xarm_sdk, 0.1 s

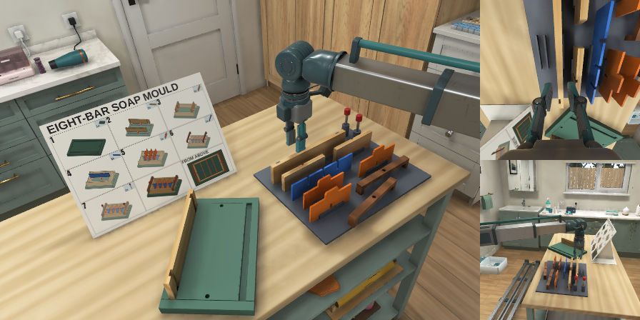R 355 -764 110, 0 0 -100, -1 100 0, 27. Base. Camera 810 -191 657, -35 -70 -63, -85 52 -10
arm.set_servo_cartesian([355.4, -763.7, 110.4, 180.0, -0.3, -179.2])
arm.set_gripper_position(242)
base.move(0.0, 0.0, 0.0)

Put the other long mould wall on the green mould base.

arm.set_servo_cartesian([350.4, -763.3, 110.4, 180.0, -0.3, -179.2])
base.move(-0.1, 0.0, 0.0)
